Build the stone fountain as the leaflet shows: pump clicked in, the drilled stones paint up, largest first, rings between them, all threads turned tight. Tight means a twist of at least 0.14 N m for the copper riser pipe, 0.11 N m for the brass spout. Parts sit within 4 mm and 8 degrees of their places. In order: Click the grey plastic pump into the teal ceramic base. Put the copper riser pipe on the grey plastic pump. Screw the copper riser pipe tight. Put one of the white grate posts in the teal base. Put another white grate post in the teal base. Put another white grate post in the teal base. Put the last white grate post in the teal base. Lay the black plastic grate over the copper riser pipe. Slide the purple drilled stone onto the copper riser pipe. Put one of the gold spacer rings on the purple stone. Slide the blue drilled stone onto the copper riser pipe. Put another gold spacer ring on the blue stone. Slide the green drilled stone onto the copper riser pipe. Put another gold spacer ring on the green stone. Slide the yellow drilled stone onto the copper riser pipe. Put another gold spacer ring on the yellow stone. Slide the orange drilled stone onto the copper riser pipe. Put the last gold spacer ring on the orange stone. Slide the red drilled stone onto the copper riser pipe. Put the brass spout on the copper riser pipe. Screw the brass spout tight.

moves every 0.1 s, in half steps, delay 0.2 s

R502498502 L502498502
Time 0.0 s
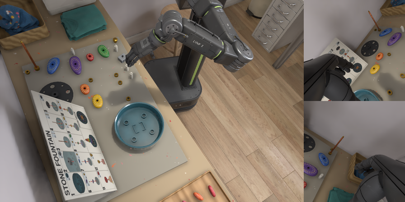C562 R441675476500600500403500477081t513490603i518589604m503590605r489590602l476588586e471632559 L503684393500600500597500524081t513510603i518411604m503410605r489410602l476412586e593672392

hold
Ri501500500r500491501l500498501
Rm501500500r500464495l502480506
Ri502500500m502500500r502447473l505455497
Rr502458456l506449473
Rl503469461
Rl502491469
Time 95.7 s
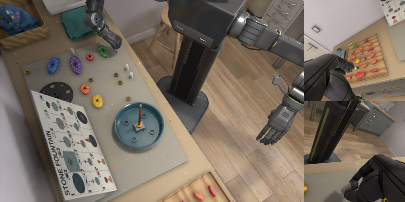C562 R472744458504599509593500462006t513525604i513548606m505537553r492534548l482534543e460667523 L611684325500600500555500583081t513510603i518411604m503410605r489410602l476412586e678671385

R561454341498548500500
R564462337496548497500
R564470335496548497500e444498367
R566476334496546497500e452498352
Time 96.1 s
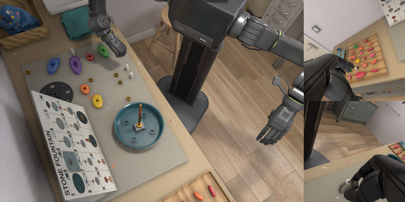C562 R481736434505599510581502441006t513525604i513548606m505538553r492535548l482534543e452668509 L611684324500600500555500583081t513510603i518411604m503410605r489410602l476412586e678671385

R564480333496546499500e462490339
R566486332496544499500
R568494334496544499500
R570508338496544499500
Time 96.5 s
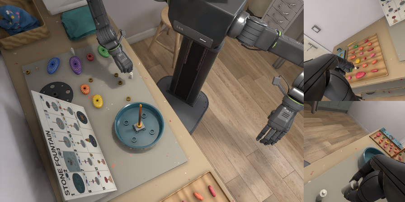C562 R490732408508599508563501422006t513525604i513548606m505538553r492535548l482534543e445667484 L611684324500600500555500583081t513510603i518411604m503410605r489410602l476412586e678672384

R571524344496544499500
R569544358496544499500
R564562378496542499500
R549570412496536501500
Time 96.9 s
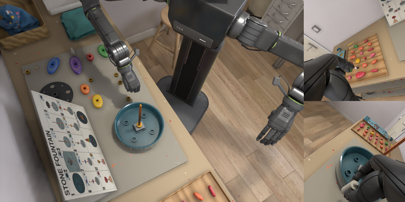C562 R501734382509599506543501410006t513525604i513548606m505538553r492535548l482534543e447669457 L611684324500600500555500583081t513510603i518411604m503410605r489410602l476412586e678672385

R532568444496526501500
R516550474496516501500
hold
hold
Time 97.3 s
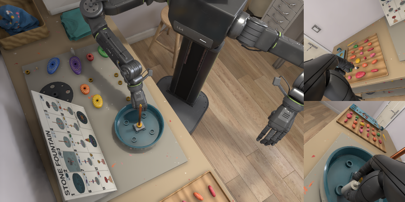C562 R509745367510599504525501403006t513525604i513548606m505538553r492535548l482534543e453679444 L612684324500600500555500583081t513510603i518411604m503410605r489410602l476412586e678672385

R500504500
hold
hold
R500500502
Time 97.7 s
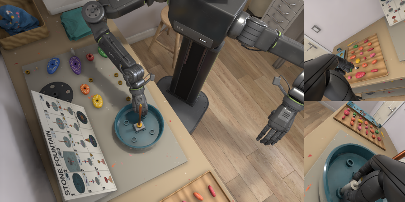C562 R509747367510599502524500403006t513525604i513548606m505538553r492535548l482534543e453680444 L611684324500600500555500583081t513510603i518411604m503410605r489410602l476412586e678672385

R500502502502500500500
R500504500504500501500
R500506498506500501500
R501506496506500503500
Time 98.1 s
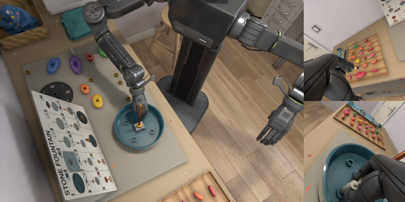C562 R509747366510599503524501403006t513525604i513548606m505538553r492535548l482534543e454680443 L611684324500600500555500583081t513510603i518411604m503410605r489410602l476412586e678672385

R500508498
R500510500
R500510502
R500510502
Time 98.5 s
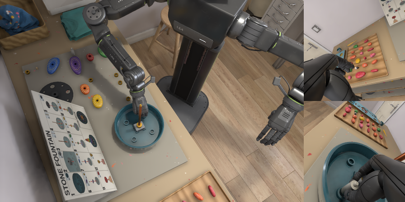C562 R509748366509599506524504403006t513525604i513548606m505538553r492535548l482534543e455680442 L611684324500600500555500583081t513510603i518411604m503410605r489410602l476412586e678672385

R500512502
R500512502
R500512502
R500498502
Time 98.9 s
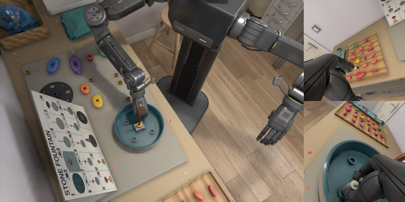C562 R509750366508599506524504403006t513525604i513548605m505538553r492535548l482534543e455681441 L611684324500600500555500583081t513510603i518411604m503410605r489410602l476412586e678672385

hold
hold
hold
hold
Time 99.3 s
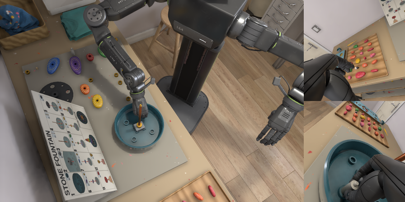C562 R509750366508599506524504403006t513525604i513548605m505538553r492535548l482534543e455682441 L611684324500600500555500583081t513510603i518411604m503410605r489410602l476412586e678672385

hold
R500488502
R499478504
hold
R499486504
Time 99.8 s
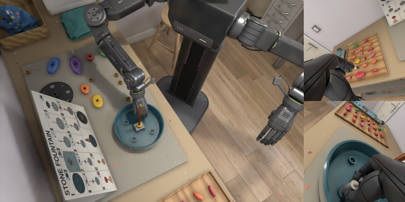C562 R509749366508599506524504403006t513525604i513548605m505538553r492535548l482534543e455681442 L611684324500600500555500583081t513510603i518411604m503410605r489410602l476412586e678672385

hold
hold
hold
hold
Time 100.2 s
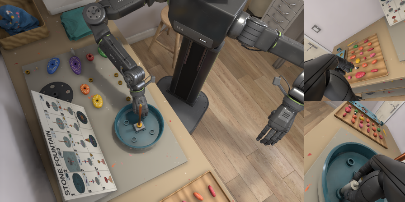C562 R509747366508599506524504403006t513525604i513548605m505538553r492535548l482534543e454680442 L611684324500600500555500583081t513510603i518411604m503410605r489410602l476412586e678672385

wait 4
R497500504502500500500t502513496i502489496r499501499l500501499
R497502504
R497506504502500498500
R499508504
R499510504
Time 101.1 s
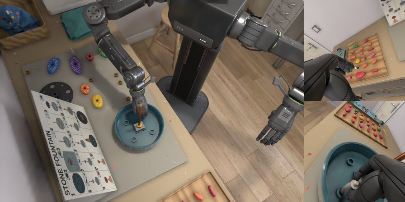C562 R509748366508599507524505403006t513525604i513549606m505538553r491536547l482535542e454680442 L611684324500600500555500583081t513510603i518411604m503410605r489410602l476412586e678672385

R499512504
R500512502
R500512502
R500512502
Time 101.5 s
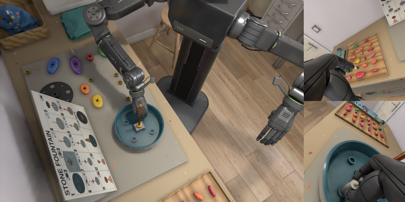C562 R509750366509599507524505403006t513525604i513549606m505538553r491536547l482535542e455681442 L611684324500600500555500583081t513510603i518411604m503410605r489410602l476412586e678672385

R499512504
R499510504
hold
hold
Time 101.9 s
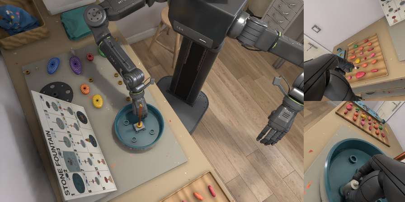C562 R509752366509599507524505403006t513525604i513549606m505538553r491536547l482535542e455682442 L611684324500600500555500583081t513510603i518411604m503410605r489410602l476412586e678672385

hold
R500498502
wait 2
Lm500501500
Li498500500m500513500r500507501l500501501
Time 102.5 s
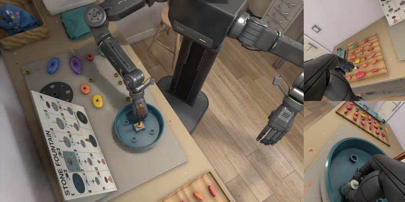C562 R509752366509599507524505403006t513525604i513549606m505538553r491536547l482535542e455682442 L611684324500600500555500583081t513510603i518411604m503410605r489410602l476412586e678672385

Li497500500m500540488r500532497l501517506
Li496500500m501546471r501553476l505544499
Li497500500m502534461r502545460l506552476
Lm502514470r501522459l504534460
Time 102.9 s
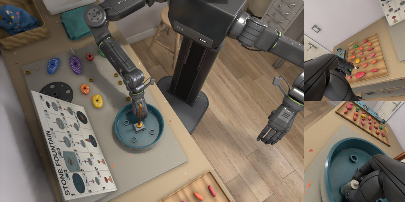C562 R509752366509599507524505403006t513525604i513549606m505538553r491536547l482535542e455682442 L611684324500600500555500583072t513510603i515411604m503440600r490433602l477423590e678672385

Lr501504477l501510469
Ll500499485
Lr500499497l500500496
Rt500506498i501494498 Lr500500498l501500498
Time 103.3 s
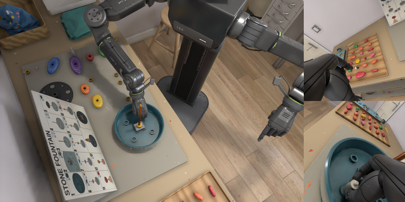C562 R509752366509599507524505403006t513525604i513549606m505538553r491536547l482535542e455682442 L611684324500600500555500583061t513511603i513412604m505463563r492466557l482467553e678672385

Rt500501500i500499500 Lr500500499
Rt500499500i500501500 Ll500500499
Rt500498500i500501500
Rt500498500i500502500
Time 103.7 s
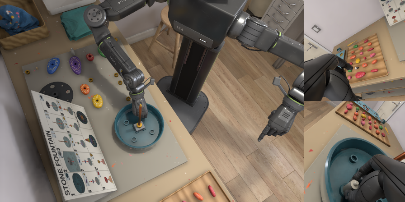C562 R509752366509599507524505403007t513524604i513550606m505538553r491536547l482535542e455682442 L611684324500600500555500583061t513511603i513412604m506463563r492466556l482467551e678672385

Rt500498500i499503500
Rt500494500i499509499m500499504r500500502l500498502
Rt500496500r500499503l500498505
Rt500499500i500505500m500499506r500498506l500499503
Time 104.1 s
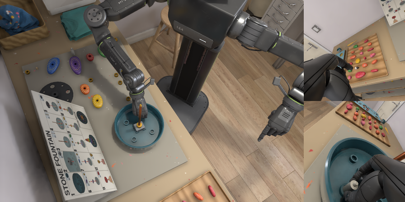C562 R509752366509599507524505403012t513521604i513554606m505537553r491536547l482535543e455682442 L611684324500600500555500583061t513511603i513412604m506463563r492466556l482467550e678672385

Rm500500505r500500504l500501503
R500490502m500500504r500500502l501500503
R498476502500502500500r500500502l501499503
R489464505500504500500m500500502
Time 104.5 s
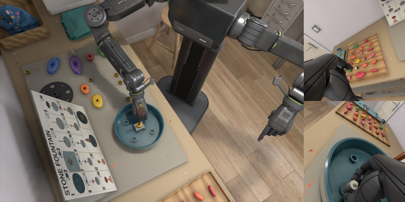C562 R509752366509599507524505403016t513520604i513559606m505536560r491535552l481534547e455682442 L611684324500600500555500583061t513511603i513412604m506463563r492466556l482467550e678672385

R480458511498508500500r500500502
R467458521498514498500l500500501
R455460532499520496500r500500501e473476551
R437462544497526493500
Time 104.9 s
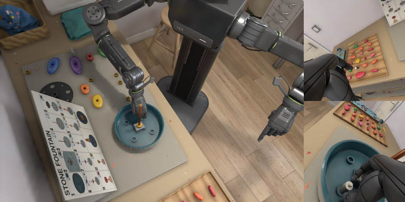C562 R506746367510599506520504402016t513520604i513559606m505536562r491534555l482533549e453680444 L612684324500600500555500583061t513511603i513412604m506463563r492466556l482467550e678672385

R419464555497534493500
R397464568493540491500
R376464579492548489500
R360466589490552486500e479478659
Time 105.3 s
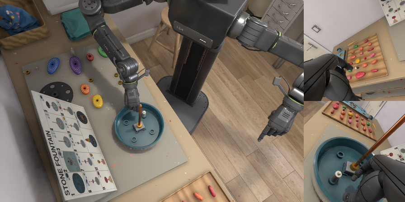C562 R497741373513599503506502400016t513520604i513559606m505536562r491534555l482533550e448677458 L611684324500600500555500583061t513511603i513412604m506463563r492466556l482467550e678672385

R353472596488556486500e493476663
R348478600486556486500
R348484600486556486500
R348490602486556486500
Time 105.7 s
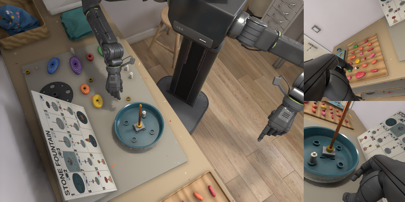C562 R475735386520598492478497403016t513520604i513559606m505536562r491534555l482533550e446673484 L611684324500600500555500583061t513511603i513412604m506463563r492466556l482467550e678672385

R350498604486556488500
R350500604488556488500
R352504606488558488500
R354502604490558488500
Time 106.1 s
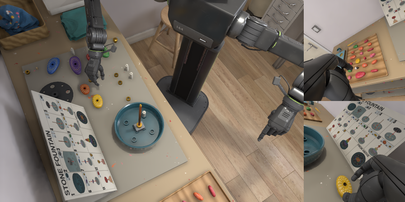C562 R448734404523594476445492417016t513520604i513559606m505536562r491534555l482533550e450670505 L611684324500600500555500583061t513511603i513412604m506463563r492466556l482467550e678672385

R358500603490558488500
R376496593491552491500
R400494577495540493500
R432494553496526497500
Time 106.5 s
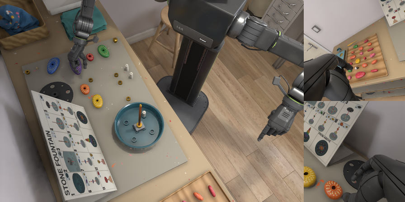C562 R428734418520591465424492435016t513520604i513559606m505536562r491534555l482533550e456667516 L611684324500600500555500583061t513511603i513412604m506463563r492466556l482467550e678672385

R461496531
hold
hold
hold
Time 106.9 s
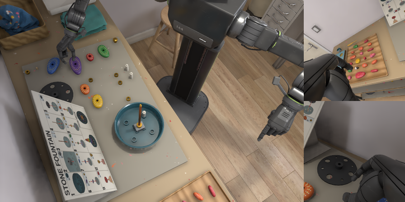C562 R417734426517590460415493447016t513520604i513559606m505536562r491534555l482533550e457666518 L611684324500600500555500583061t513511603i513412604m506463563r492466556l482467550e678672384

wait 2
L502502502
L504506503502500500500
L508516503504498503500e501514506
L510526501506498503500e503522508
